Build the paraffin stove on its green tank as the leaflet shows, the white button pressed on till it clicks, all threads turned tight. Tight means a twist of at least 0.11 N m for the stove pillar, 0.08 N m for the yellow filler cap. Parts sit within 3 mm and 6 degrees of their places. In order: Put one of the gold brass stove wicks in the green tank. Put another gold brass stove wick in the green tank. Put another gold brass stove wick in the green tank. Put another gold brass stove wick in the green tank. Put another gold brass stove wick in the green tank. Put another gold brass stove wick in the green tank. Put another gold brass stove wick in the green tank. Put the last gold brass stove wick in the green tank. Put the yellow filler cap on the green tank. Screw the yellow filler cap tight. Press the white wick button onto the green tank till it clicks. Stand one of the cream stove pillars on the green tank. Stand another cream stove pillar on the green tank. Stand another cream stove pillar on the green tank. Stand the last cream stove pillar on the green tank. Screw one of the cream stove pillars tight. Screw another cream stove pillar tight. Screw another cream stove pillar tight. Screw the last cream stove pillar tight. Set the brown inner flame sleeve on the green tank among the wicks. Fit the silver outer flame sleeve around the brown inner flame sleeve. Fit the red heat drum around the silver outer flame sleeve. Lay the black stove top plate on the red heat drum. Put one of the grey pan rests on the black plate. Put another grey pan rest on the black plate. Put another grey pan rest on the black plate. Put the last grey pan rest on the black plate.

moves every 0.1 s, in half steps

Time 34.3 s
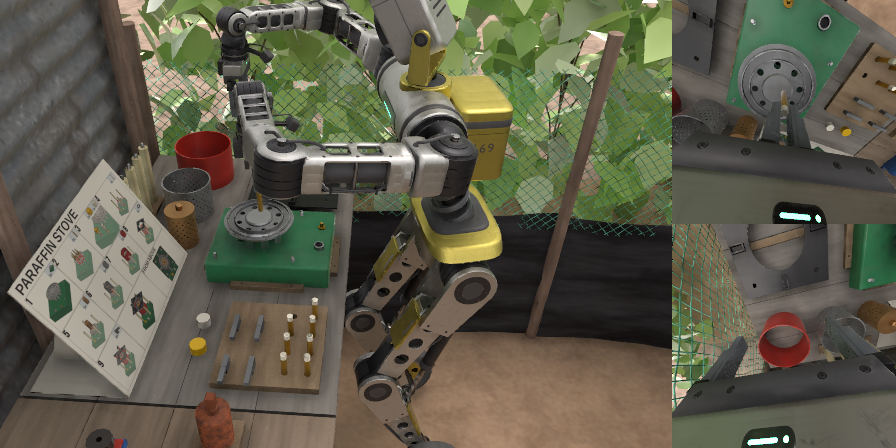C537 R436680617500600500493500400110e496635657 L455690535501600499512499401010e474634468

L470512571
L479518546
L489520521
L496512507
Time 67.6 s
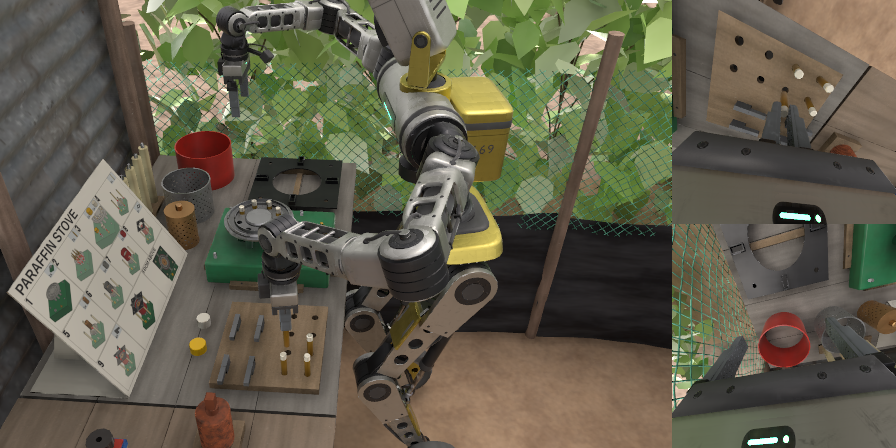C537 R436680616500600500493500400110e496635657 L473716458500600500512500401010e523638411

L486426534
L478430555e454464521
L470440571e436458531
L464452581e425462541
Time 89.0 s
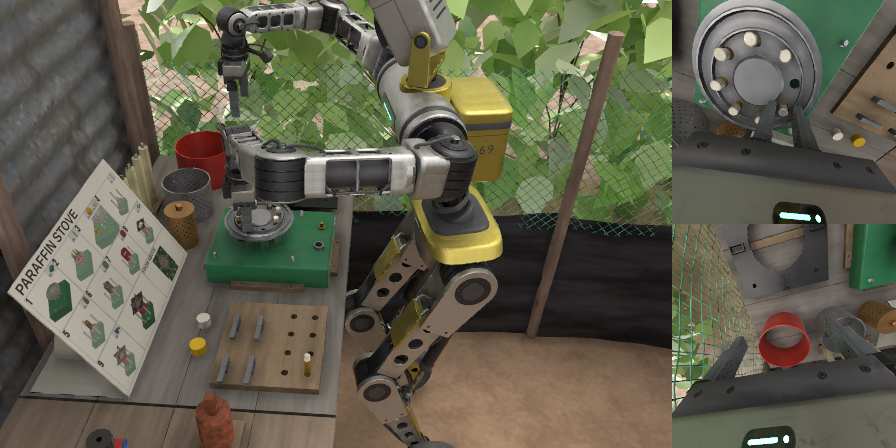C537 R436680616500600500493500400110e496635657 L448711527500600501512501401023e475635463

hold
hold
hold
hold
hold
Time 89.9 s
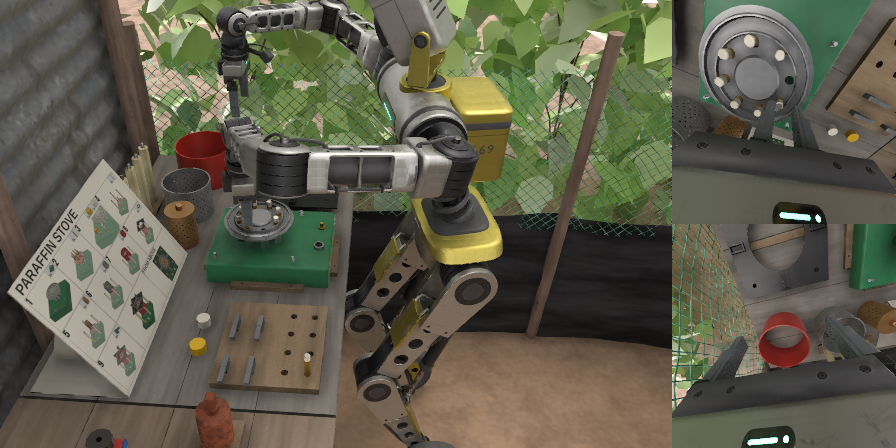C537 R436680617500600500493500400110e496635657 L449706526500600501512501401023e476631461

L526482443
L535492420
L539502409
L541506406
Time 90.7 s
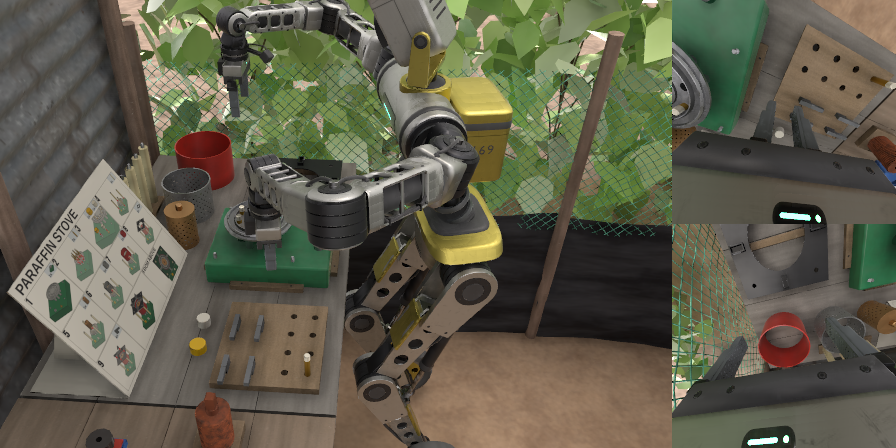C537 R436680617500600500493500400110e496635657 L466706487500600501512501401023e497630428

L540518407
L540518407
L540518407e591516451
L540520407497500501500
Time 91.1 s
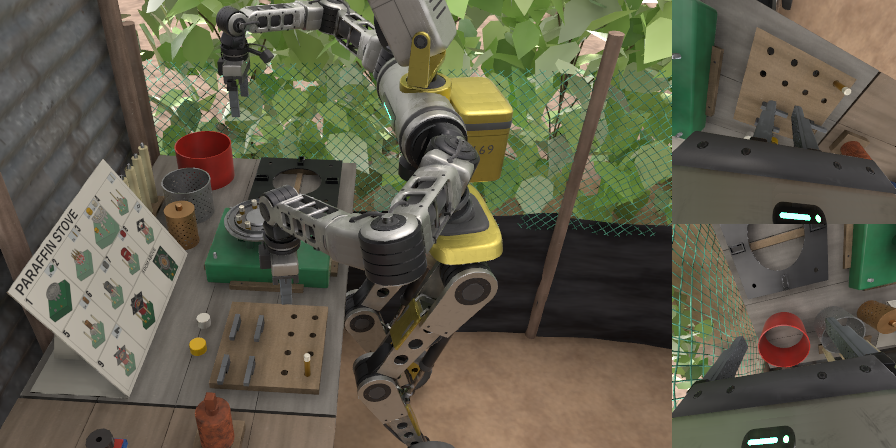C537 R436680616500600500493500400110e496635657 L474710467500600501511501401023e516634415

L542522409
L541524410
L536524419
L530526432
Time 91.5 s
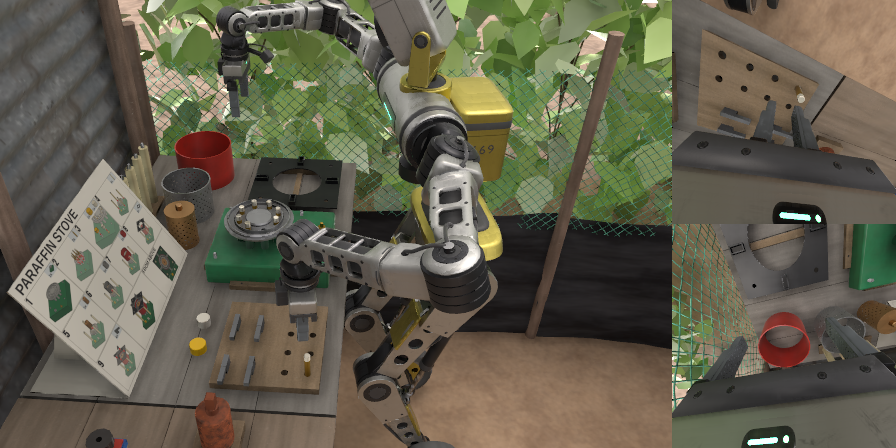C537 R436680616500600500493500400110e496635657 L482715450500600501511501401023e538641408

L521526454
L510522476
hold
L501504498
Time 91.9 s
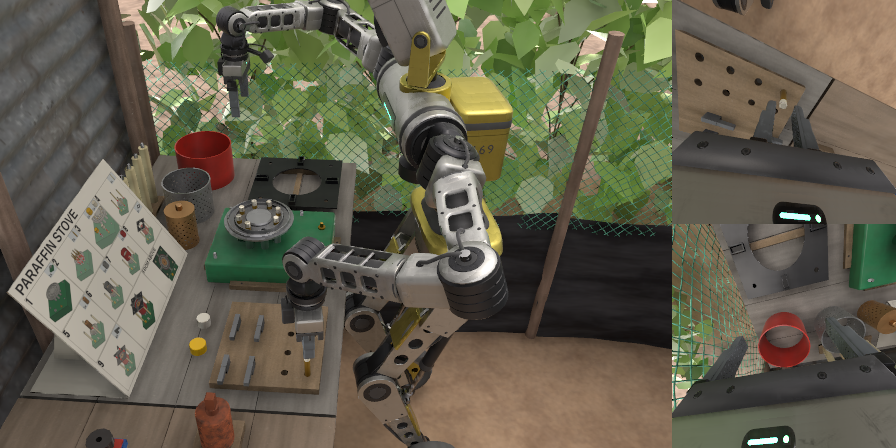C537 R436680617500600500493500400110e496635657 L485719444500600500511500401023e544643408

L500500500
hold
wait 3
L497500501
hold
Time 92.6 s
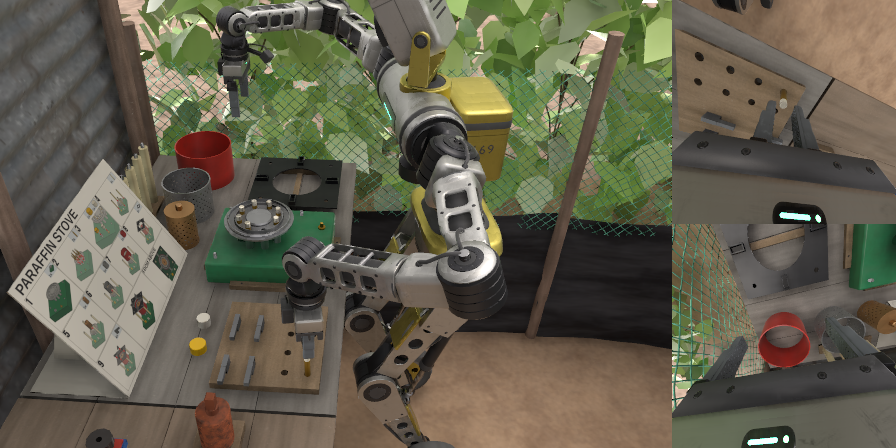C537 R436680616500600500493500400110e496635657 L485719444500600500511500401023e544643408

hold
hold
L497516501
L494530501
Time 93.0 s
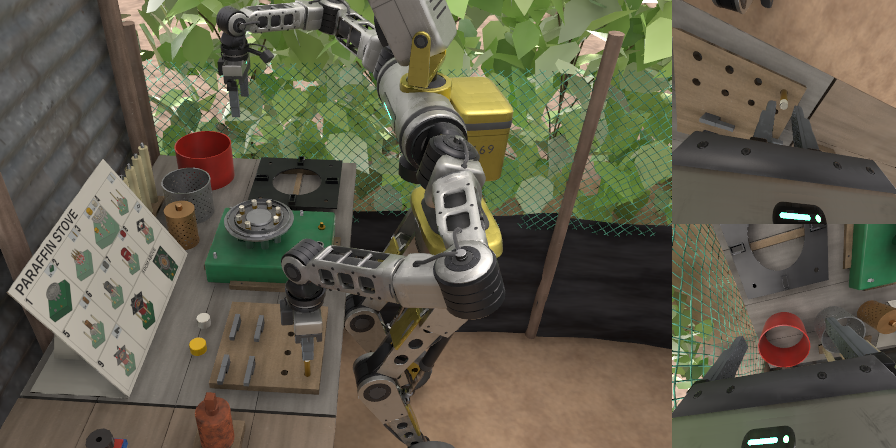C537 R436680617500600500493500400110e496635657 L484722444500600500512500401023e543643408

L497532501
L500526500
L500514500
hold
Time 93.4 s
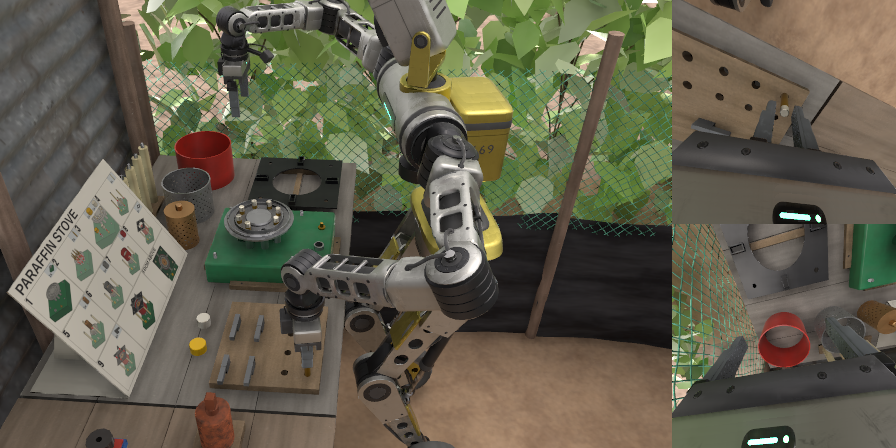C537 R436680616500600500493500400110e496635657 L484726444500600500512500401023e540643408

hold
L500500500500500500484
hold
hold
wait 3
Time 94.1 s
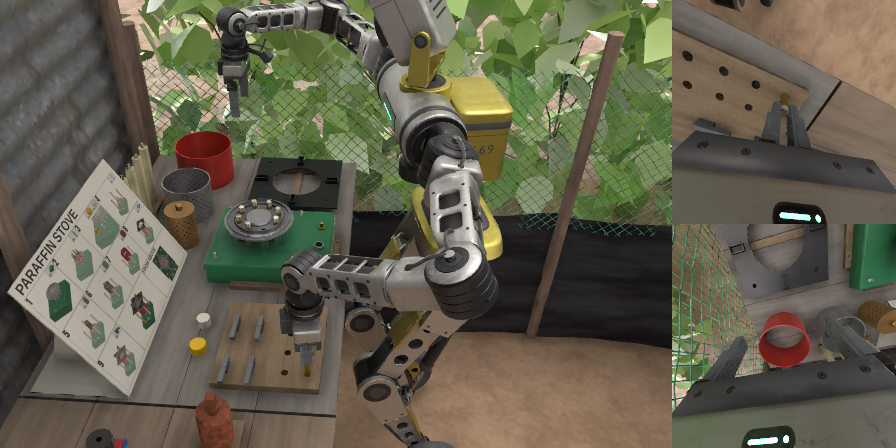C537 R436680617500600500493500400110e496635657 L484726444500600500512500401010e540643408

L500478500
L499454502
L498438508
L493434519
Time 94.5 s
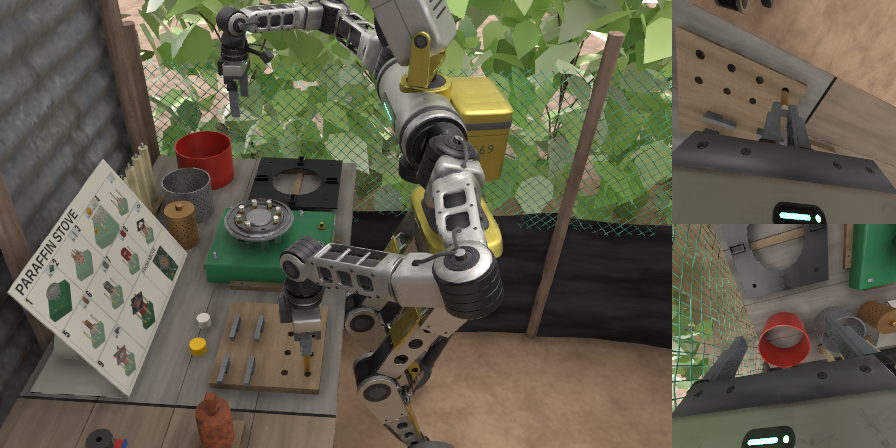C537 R436680616500600500493500400110e496635657 L484720444500600500512500401010e542643408

L485436543
L478442566
L472452584
L470464592
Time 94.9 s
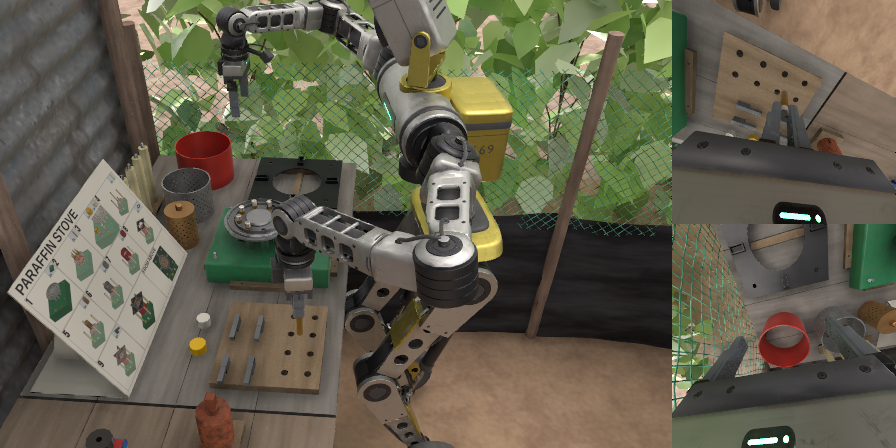C537 R436680616500600500493500400110e496635657 L479705458500600500512500401010e532638409

L467474595e396464535
L469478596e397464545
L468478598e402468553
L468480598e407474560
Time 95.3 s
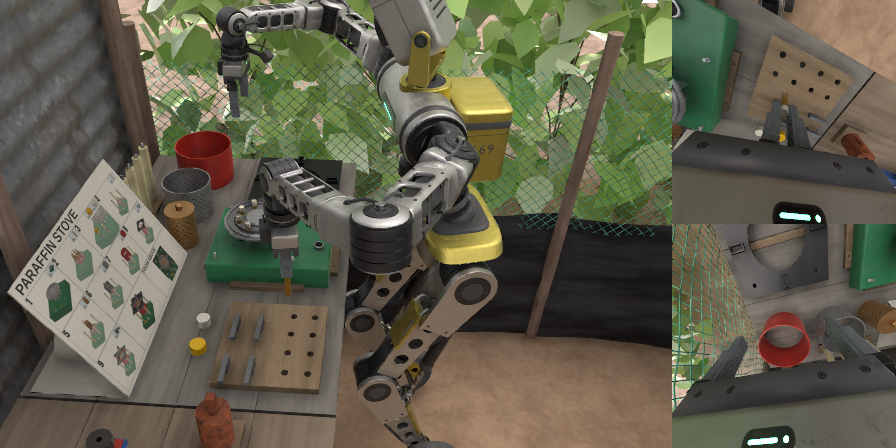C537 R436680616500600500493500400110e496635657 L473700476500600500512500401010e510631419

L466480597e413478566
L467480595e421480571
L469480596e429478578
L468480598
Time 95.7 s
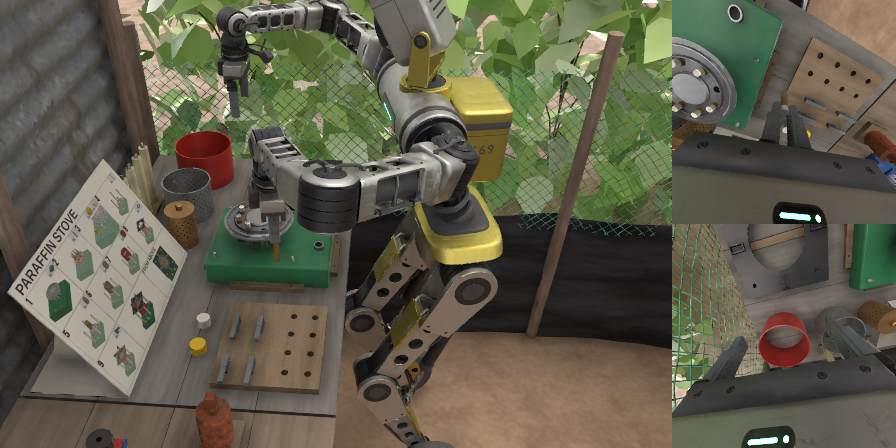C537 R436681616500600500493500400110e496635657 L466695500500600500512500401010e492626434

L466482597500500500500
L467486595
L471492585
L478500571
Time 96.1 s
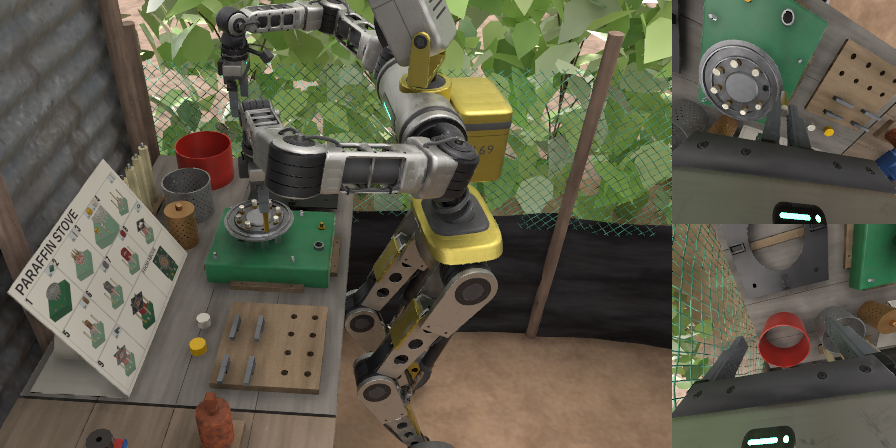C537 R436680617500600500493500400110e496635657 L459692520500600499512499401010e481624453

L484510544
L492516521
L498512508
hold
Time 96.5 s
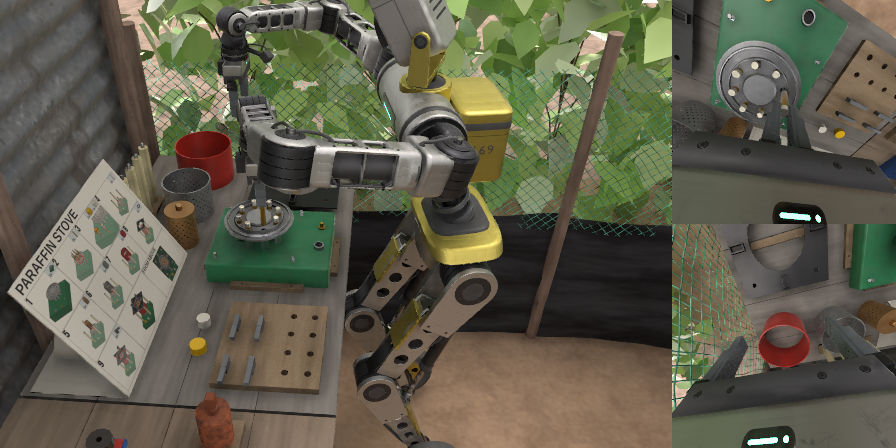C537 R436680616500600500493500400110e496635657 L457694527500600499512499401010e478626459

hold
hold
hold
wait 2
L498512499503500499500
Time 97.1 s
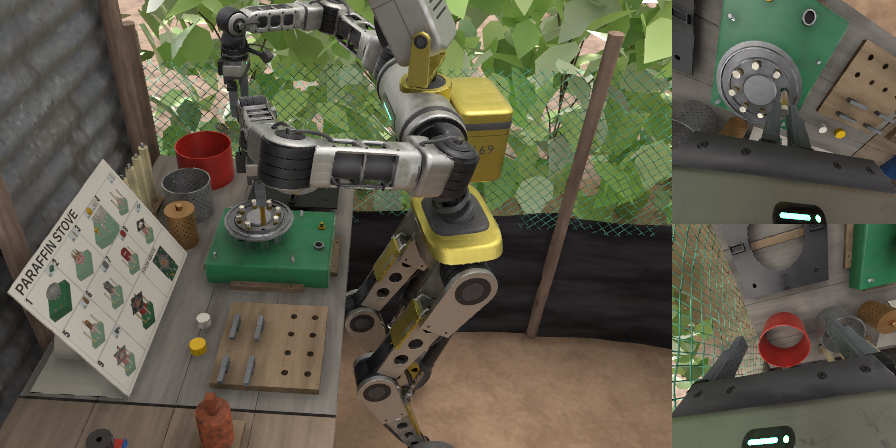C537 R436680617500600500493500400110e496635657 L457695527500600500512500401010e478626459

L498524499
L498532499
L500534500
L500544500e495516504
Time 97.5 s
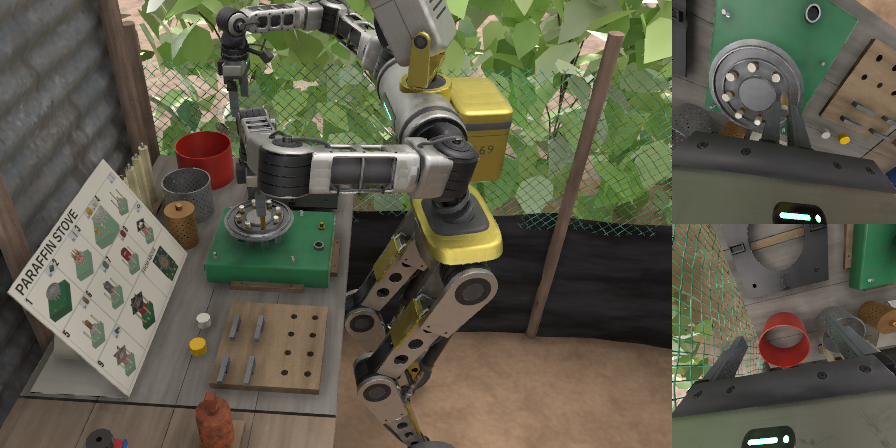C537 R436680617500600500493500400110e496635657 L457702527501600501512501401010e477630459

L500552500502500501500
L500546500
L500532500
L500516500
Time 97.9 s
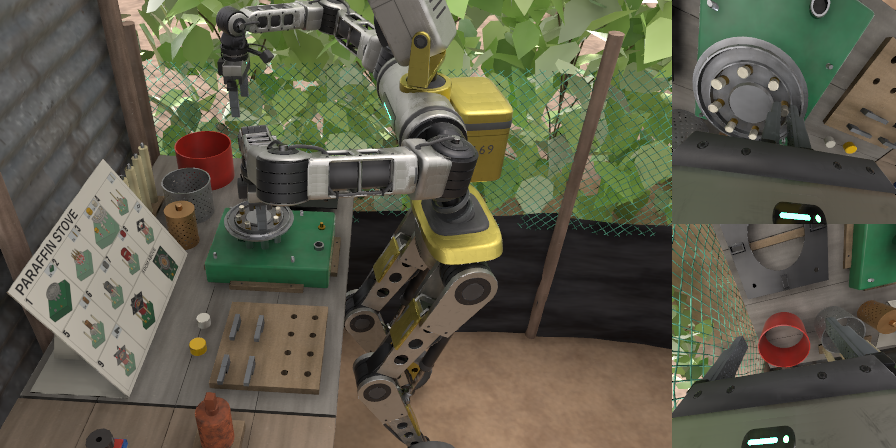C537 R436680616500600500493500400110e496635657 L457711527500600501512501401010e476634460

hold
L500500500
hold
L500500500500500500513
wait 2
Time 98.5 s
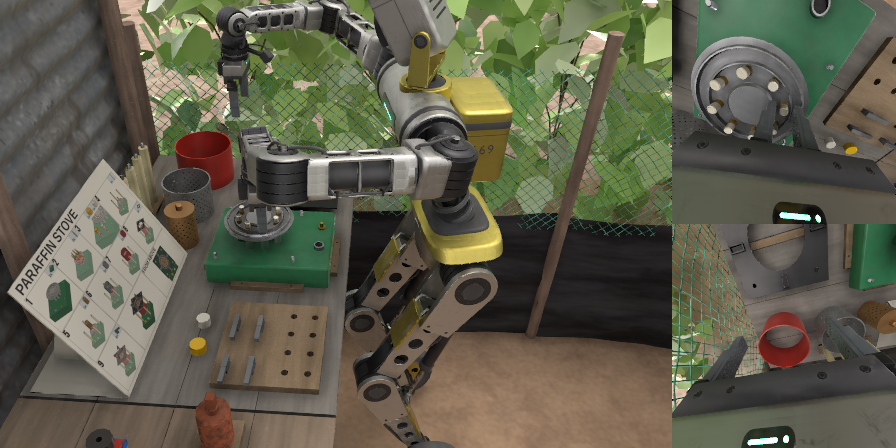C537 R436680617500600500493500400110e496635657 L457711526500600501512501401023e476634460

hold
hold
hold
hold
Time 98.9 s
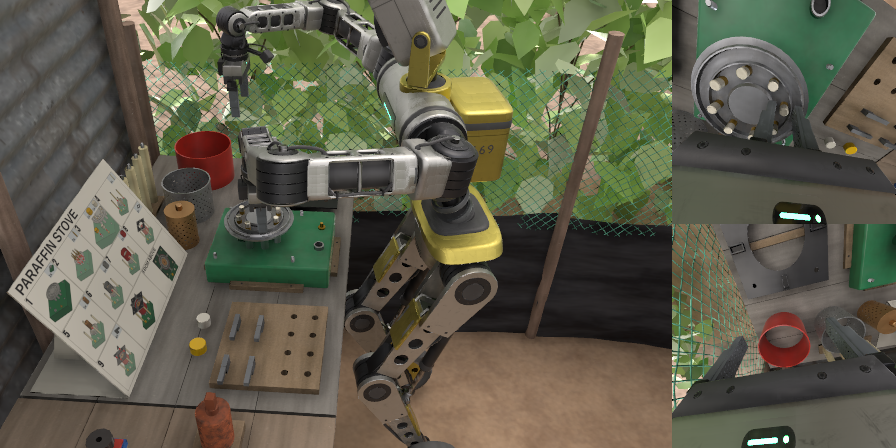C537 R436680617500600500493500400110e496635657 L457711526500600501512501401023e476634460

hold
L500482500
L498466496
L493466481500498500500
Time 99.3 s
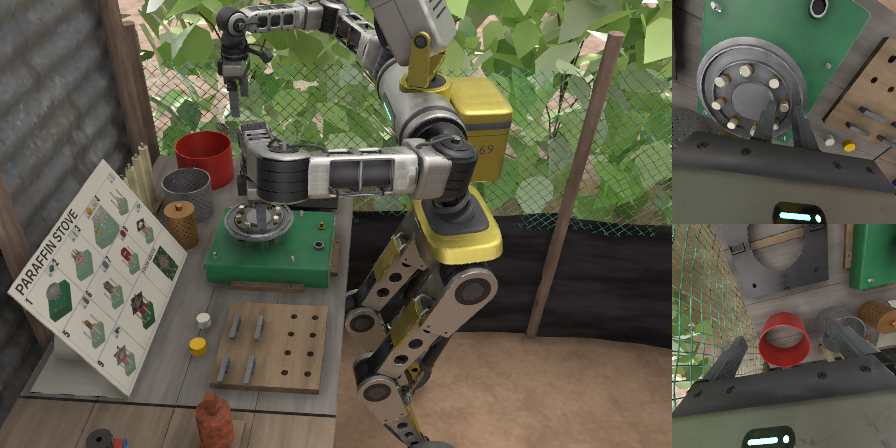C537 R436680617500600500493500400110e496635657 L456707526500600501512501401023e476632459

L484476462500494500506
L472490436498488499500
L462506413498484499505
L458518404500482500500
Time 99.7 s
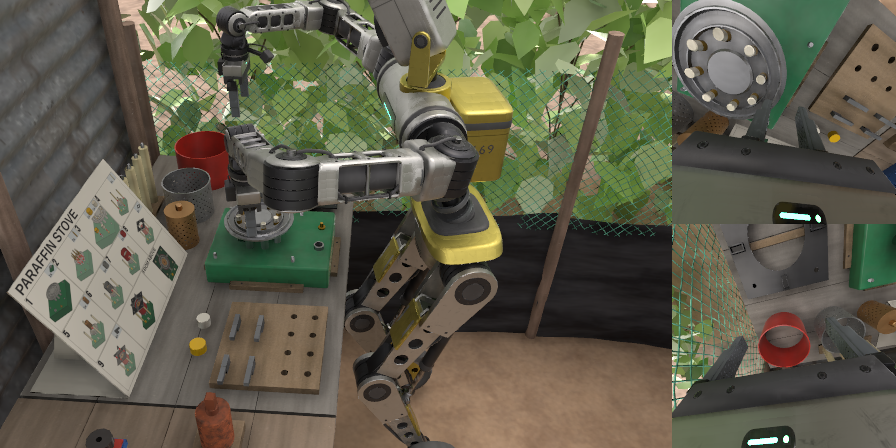C537 R436680617500600500493500400110e496635657 L451705513500600501520501402034e480632450

L459522402500482500504e528512447
L458526404498482499500e528508454
L458530404498482499505
L458532404500482500500
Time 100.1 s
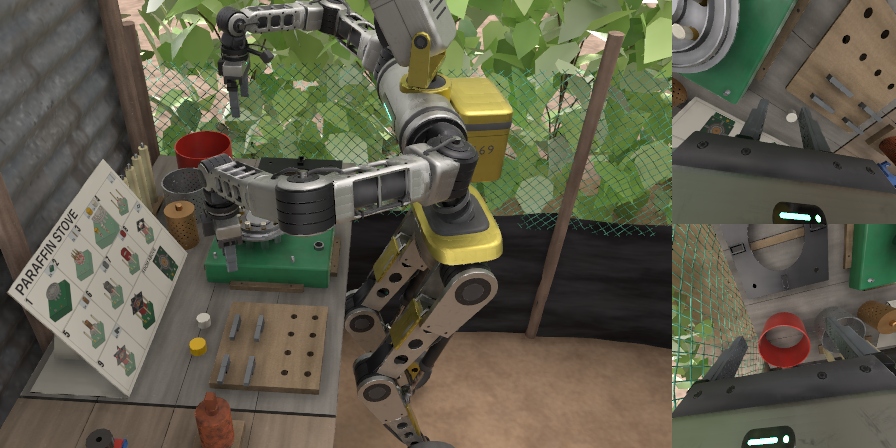C537 R436681617500600500493500400110e496635657 L441711492501600501533500406043e486635439

L458534404499482502504
L459538407497482501500
L460544412498482499503
L464550421500484500500
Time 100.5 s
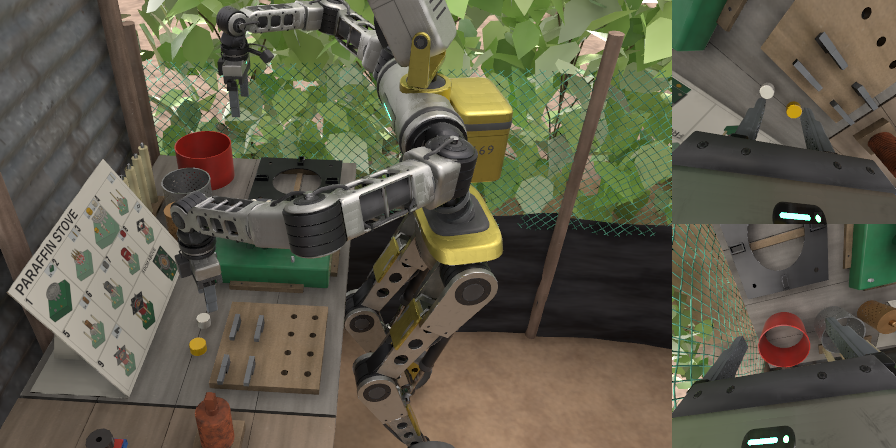C537 R436680617500600500493500400110e496635657 L432719472501600500545500411050e489641435

L470554435499488502500
L483548459499492502500
L492536483
L498520496
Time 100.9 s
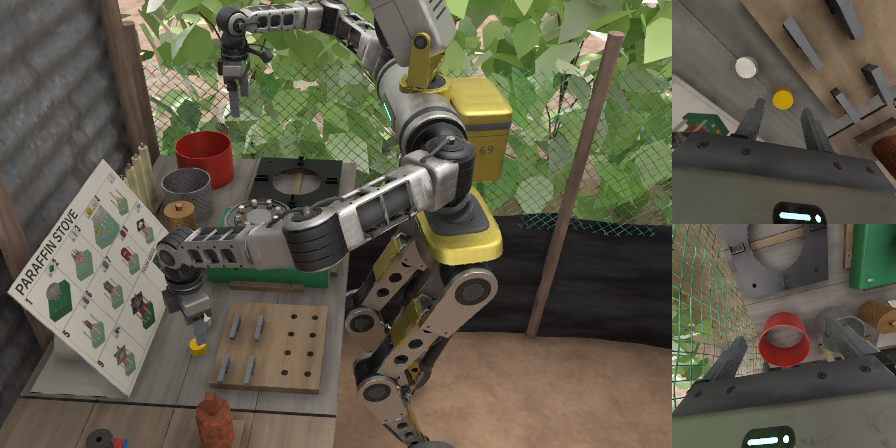C537 R436680616500600500493500400110e496635657 L428728463501600500551500414050e489647435

hold
hold
hold
hold
L499520502
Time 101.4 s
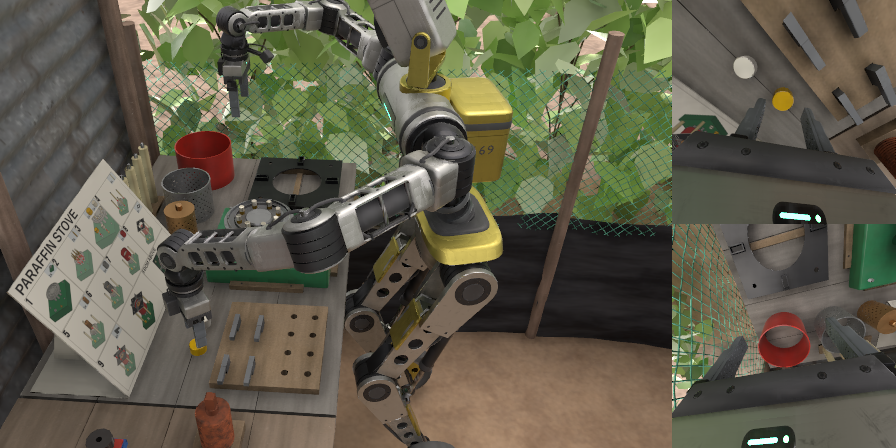C537 R436680616500600500493500400110e496635657 L428730462500600500551500414050e489647435

L499542502
L499548502
L499538502
L499522502
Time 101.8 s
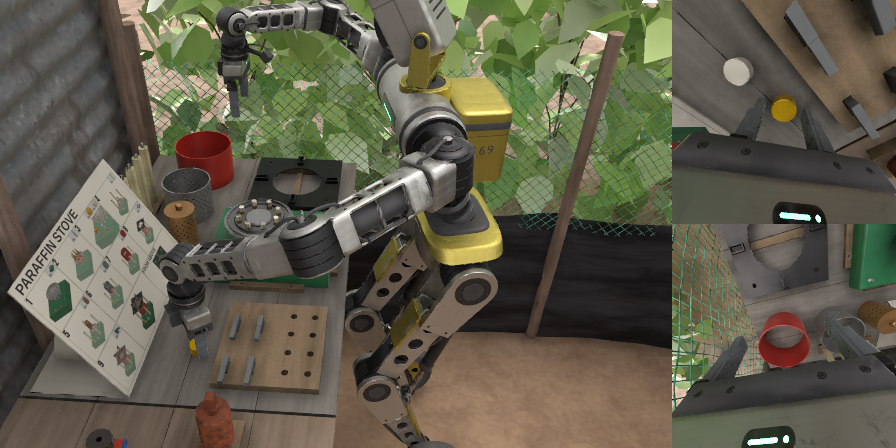C537 R436680616500600500493500400110e496635657 L428739463501600500551500414050e487652438

hold
hold
L500500500500500500476
hold
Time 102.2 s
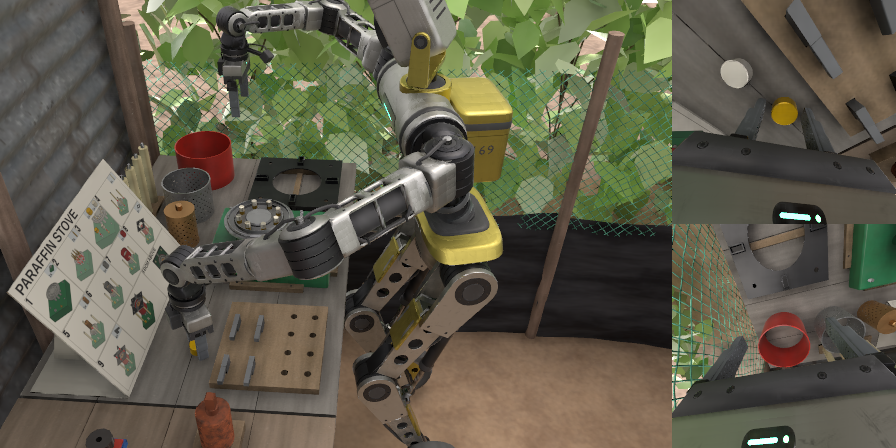C537 R436680616500600500493500400110e496635657 L428740463500600500551500414042e487653438

hold
hold
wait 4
L503500499
Le500492500
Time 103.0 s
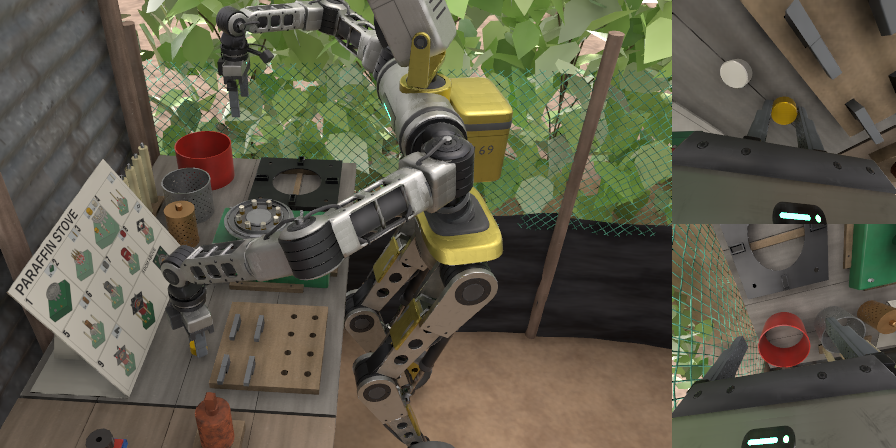C537 R436680617500600500493500400110e496635657 L428740463500600500551500414032e487653438

hold
hold
hold
L500484500500498500500
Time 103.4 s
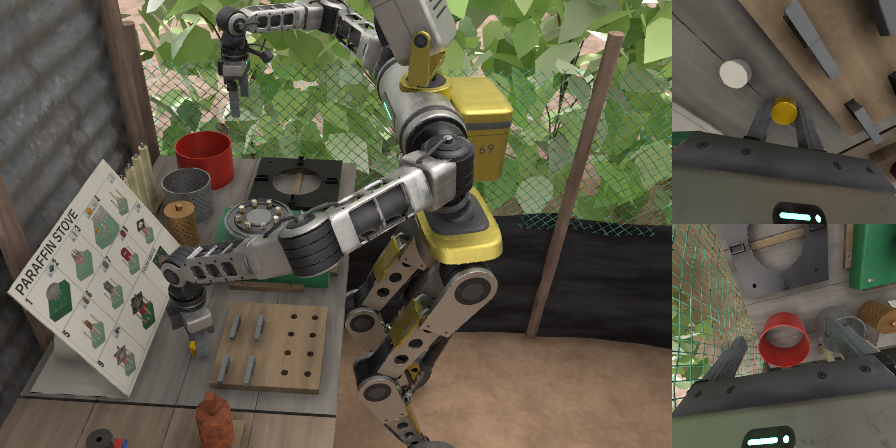C537 R436680616500600500493500400110e496635657 L428739463500600500551500414032e487652438

L504466505500496500500
L517450518500486500500
L530448532500476500500
L539454543500468500500
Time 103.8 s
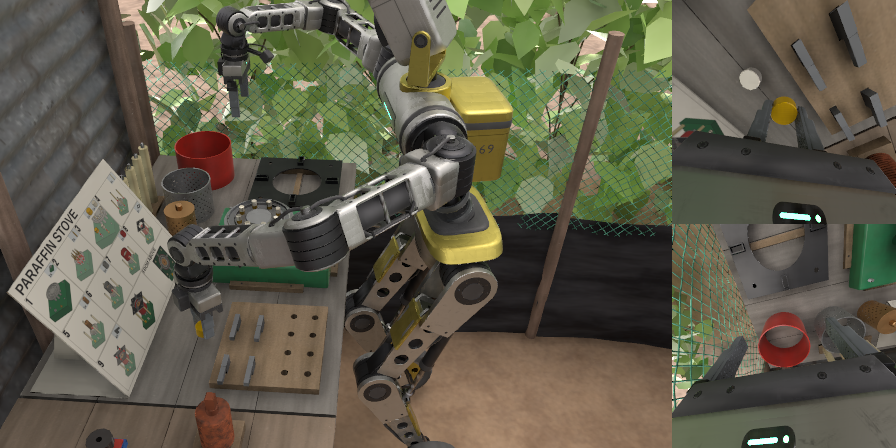C537 R436680617500600500493500400110e496635657 L432729468500600500562500421032e489646435

L543466548500464500500
L546474547500464500500
L545478549500464500500
L545482549501462498500
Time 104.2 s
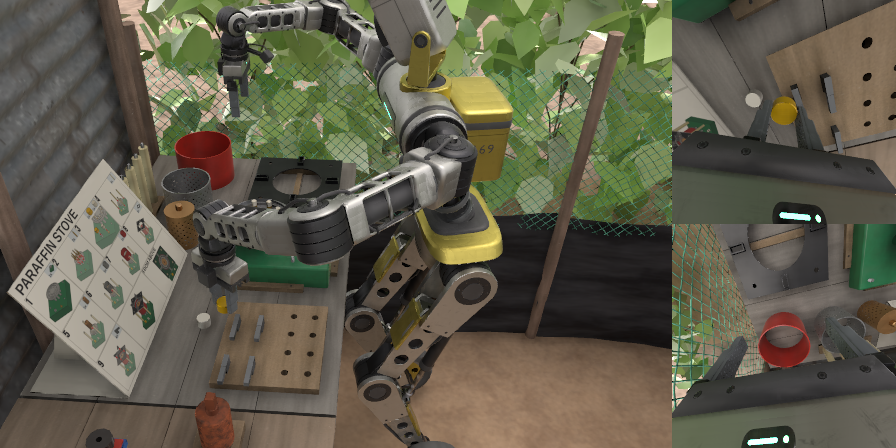C537 R436680616500600500493500400110e496635657 L441724477499600500578500438032e491641432

L545484549501462498500
L545486549500464500500e497480505
L545486549500464500500
L545488549501462498500
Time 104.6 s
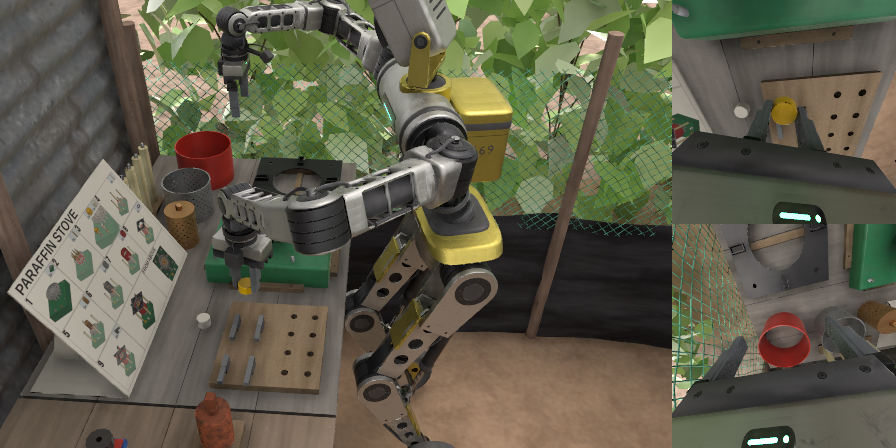C537 R436680617500600500493500400110e496635657 L452720489500600500594500465032e490637434

L545490549501462498500
L545492549500462500500
L545492549500462500500
L545492549500462500500
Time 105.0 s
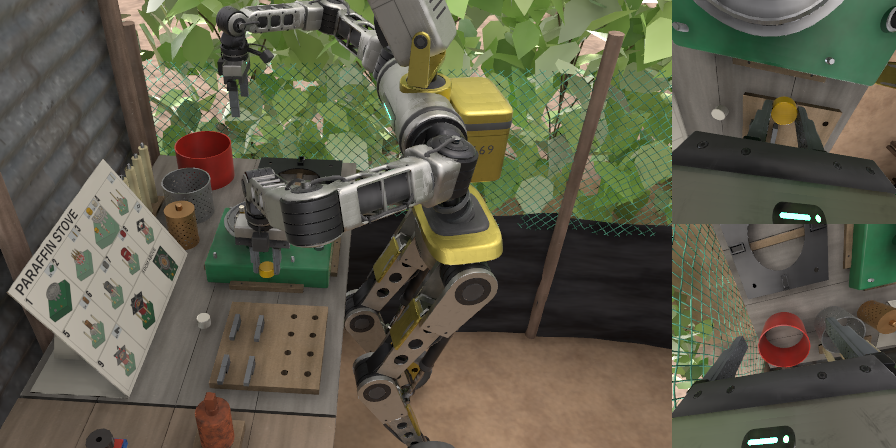C537 R436680617500600500493500400110e496635657 L462718499500600500600500493032e488636437

L545492549500464500500
L545492549500464500500
L545492549501462498500
L545494549501462498500
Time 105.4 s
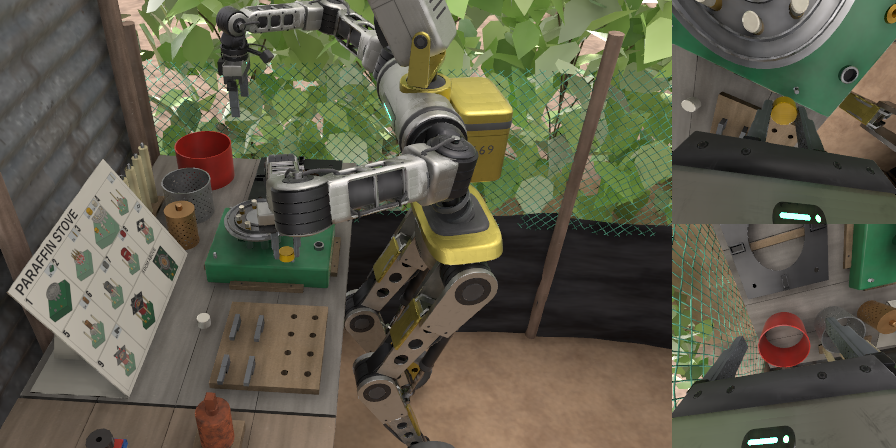C537 R436680616500600500493500400110e496635657 L472717510500600500598500520032e484636442

L545494549500462500500
L545496549500464500500e477496542
L545498549500464500500
L544500546500464500500
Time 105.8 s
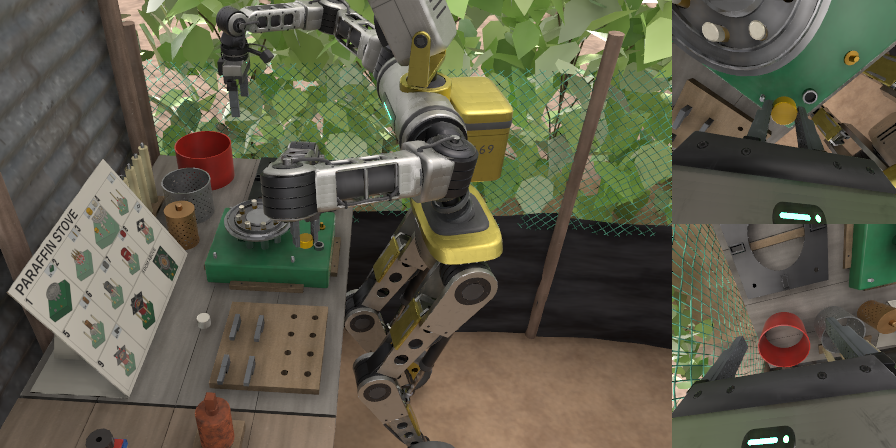C537 R436680616500600500493500400110e496635657 L482716520500600499589500546032e479636452

L541504544500466500500
L530510532502474501500
L516514519502484501500
L509510508
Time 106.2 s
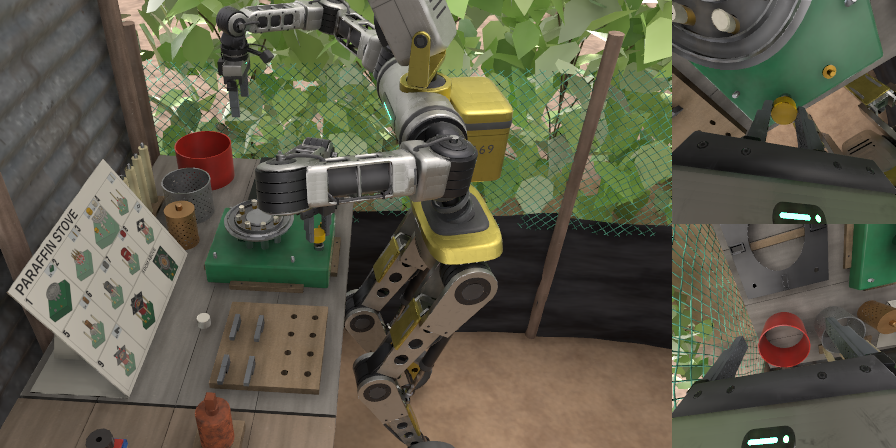C537 R436680616500600500493500400110e496635657 L488718526500600500580500560032e476638459

hold
L500500500
hold
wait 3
L500514500
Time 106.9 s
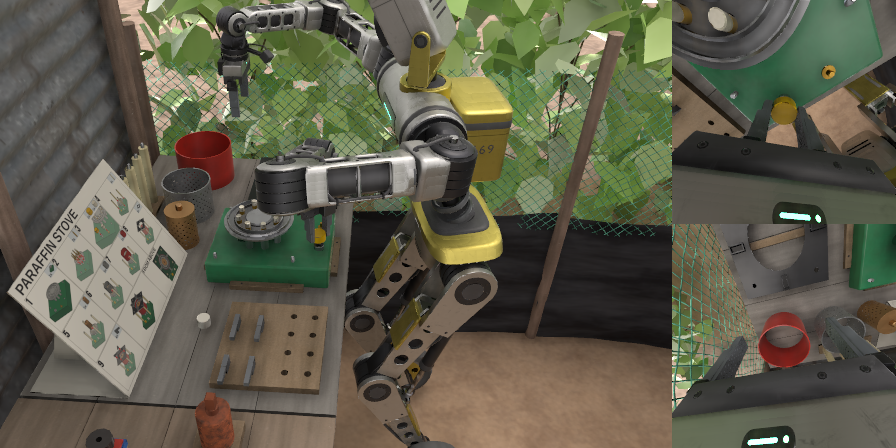C537 R436680617500600500493500400110e496635657 L488718526500600500580500560032e476639459

L501526498
L501528498
L500520500
L500510500
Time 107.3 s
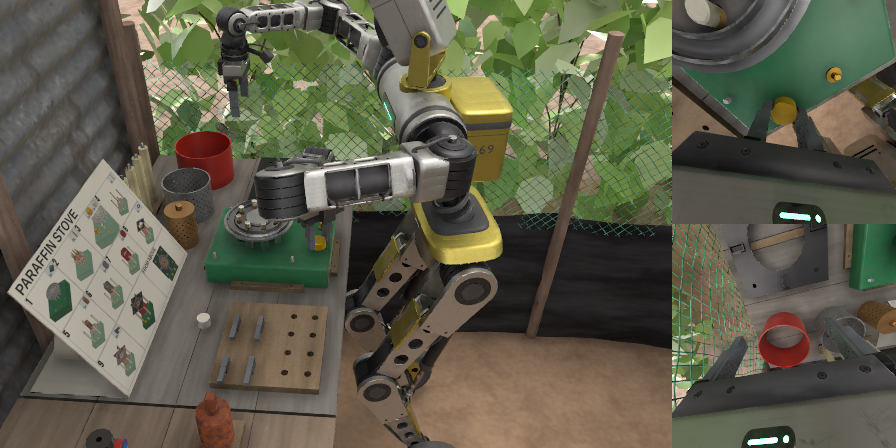C537 R436680616500600500493500400110e496635657 L488723526500600500580500560032e475642460

hold
hold
L500504500500542500500
L500504500500584500500
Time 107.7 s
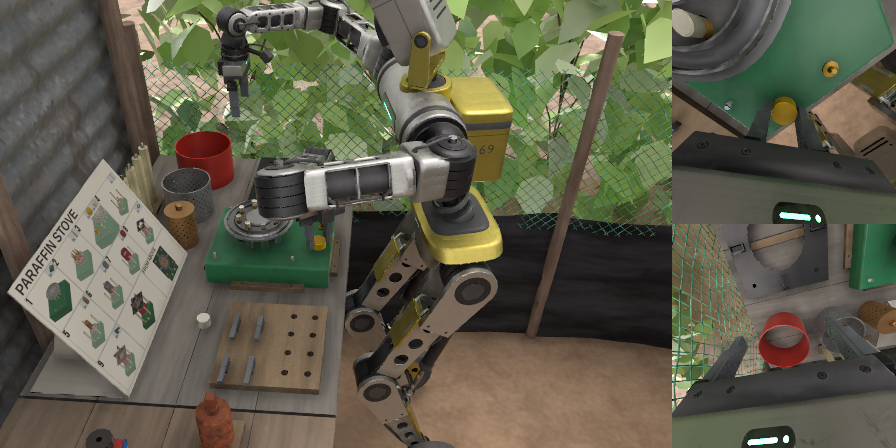C537 R436680616500600500493500400110e496635657 L488723526500600500591500542032e475642460

L500504500500600500500e498482511
L500504500500602500500
L500504500500602500500
L500504500500604500500
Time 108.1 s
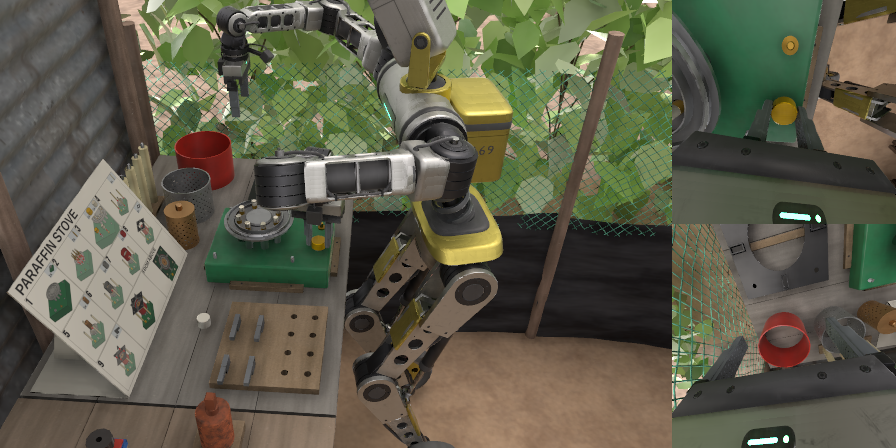C537 R436680617500600500493500400110e496635657 L488723526500600500598500478032e475638462

L498504499500604500500e499482513
L498504499500602500500
L498504499499602502500
L498504499499604502500
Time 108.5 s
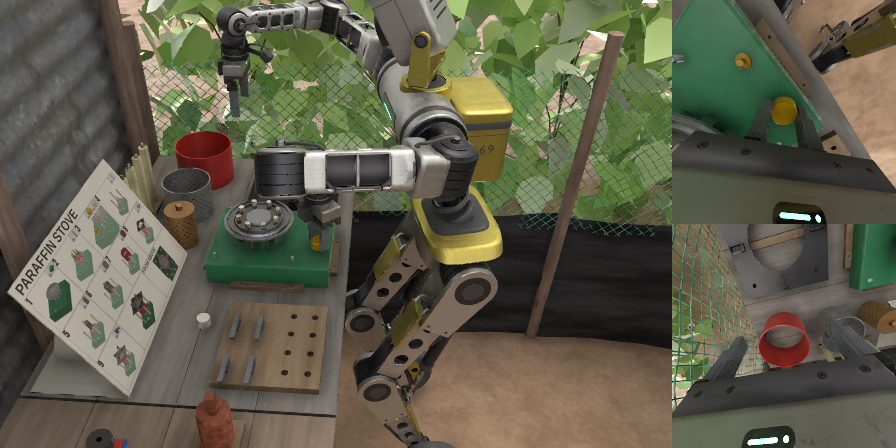C537 R436680616500600500493500400110e496635657 L488723526500600500556500417032e475634463

L500504500500604500500
L500504500500602500500
L500504500499602502500
L500504500499604502500e499484513
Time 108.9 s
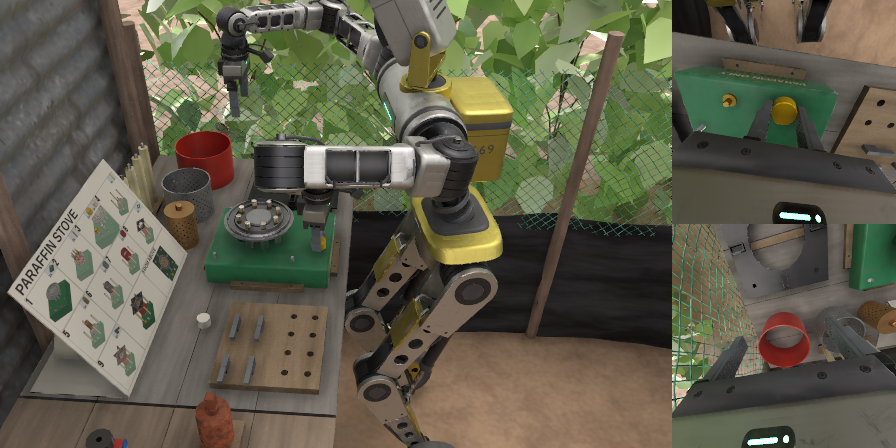C537 R436680616500600500493500400110e496635657 L488723526500600500474500403032e475632465

L500504500500604500500
L499504502500604500500
L499504502500604500500
L499504502500602500500
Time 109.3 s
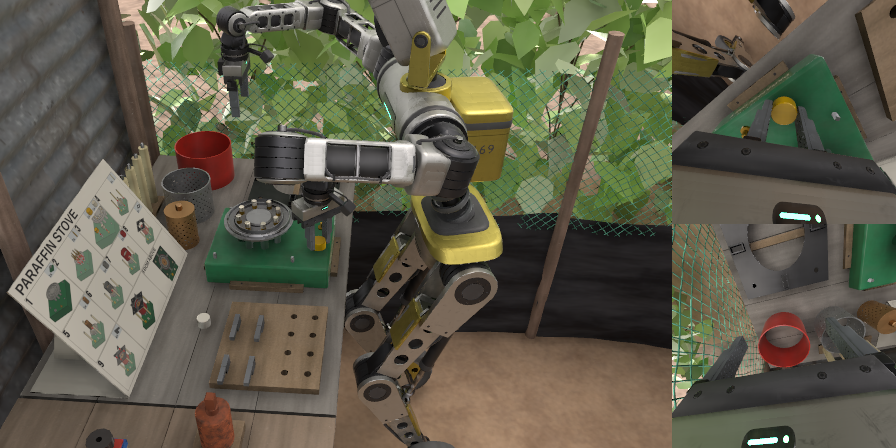C537 R436680616500600500493500400110e496635657 L488723526500600500415500448032e475629467

L499504502499602502500e500486512
L500504500499596502500
L499504502499562502500
hold
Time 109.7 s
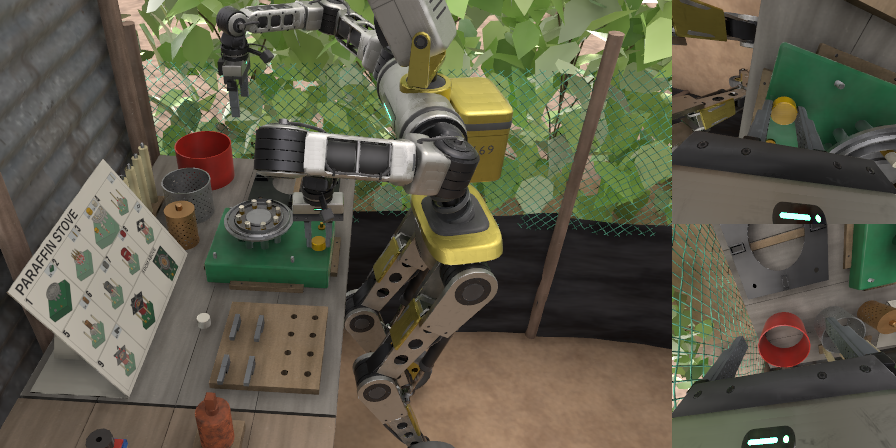C537 R436680616500600500493500400110e496635657 L488723526500600500400500500032e475627468

hold
hold
L499504502500502500514
hold
hold
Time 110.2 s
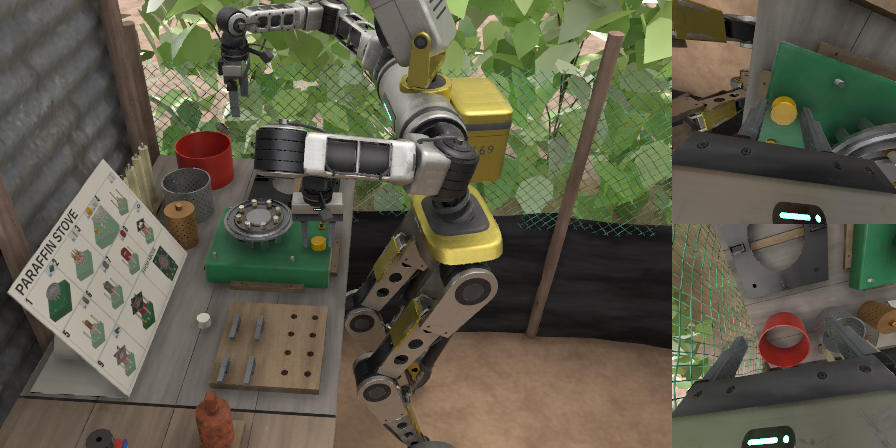C537 R436680617500600500493500400110e496635657 L488724526501600500400501501046e475628468

hold
L501498498499476502500
L501498498499436502500
L500498500502406501500
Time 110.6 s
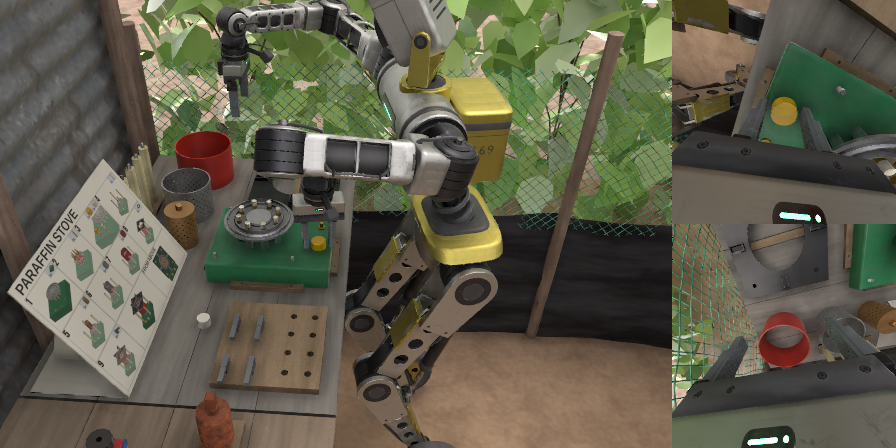C537 R436680617500600500493500400110e496635657 L488724526500600500402500479046e475628468

L500500500502396501500e500508493
L500500500500396500500
L500500500500396500500
L498500499501396498500
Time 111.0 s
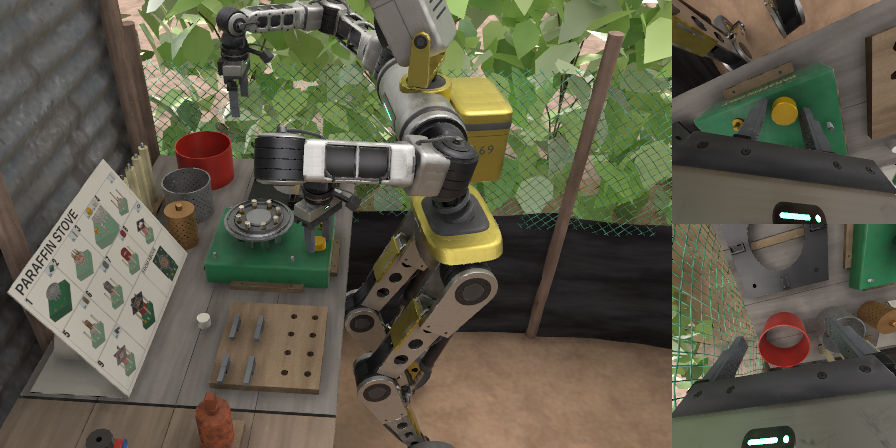C537 R436680617500600500493500400110e496635657 L488724526499600500437499423046e475631467

L500500500501396498500e500510493
L500500500500396500500
L500500500500396500500
L500500500500396500500
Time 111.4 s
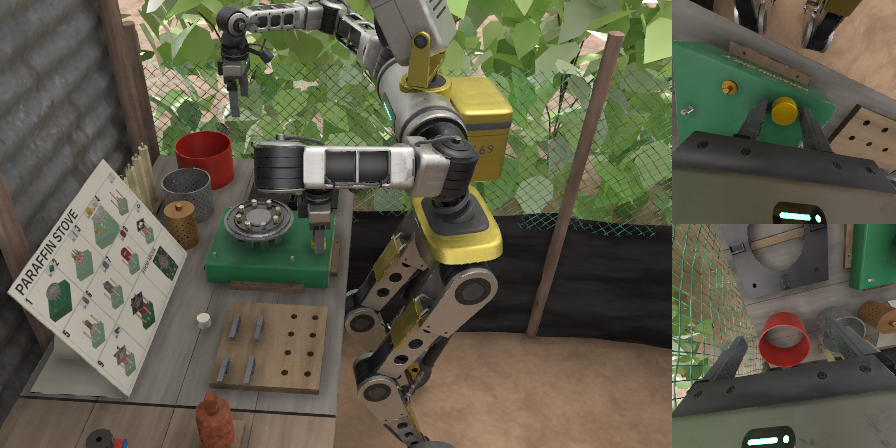C537 R436680617500600500493500400110e496635657 L488724526500600500509500400046e475633465

L500500500500396500500
L500500500500396500500
L500500500500396500500e500508496
L500500500500396500500
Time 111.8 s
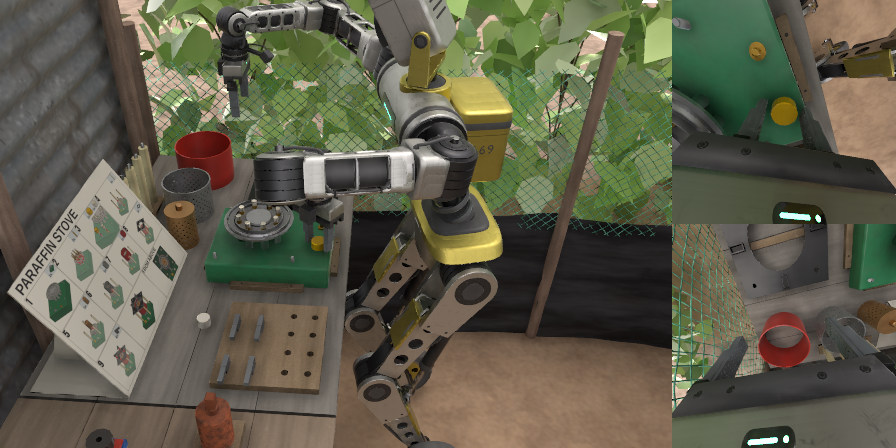C537 R436680616500600500493500400110e496635657 L488724526501600500582499443046e475636463

L500500500500396500500
L500502500500396500500
L500502500500396500500
L500500500499396502500
